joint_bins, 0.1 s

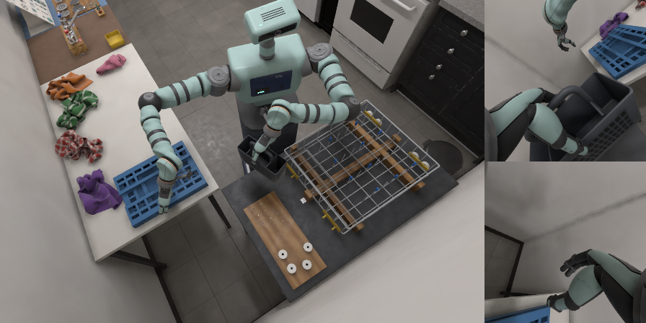R joints 85 93 -79 91 89 -81 62, 526 -534 1100, -12 -32 -94, 94 -34 0, 45, tips 13 10 105, 20 68 105, 6 68 105. L joints 96 25 -54 97 100 -96 69, 429 -123 1155, 0 0 -100, -62 78 0, 72, tips 13 2 105, 20 -84 106, 6 -81 106. Torso joints 279. Base. Camera 922 -203 2101, -45 0 -89, 19 98 -10

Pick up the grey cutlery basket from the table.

128 128 128 128 128 128 128 143 128 128 128 128 128 128 128 128 128 128 128 128 128 128 128 128 183 128 128 128 128 128 128 128 128 128 128 128 128 132
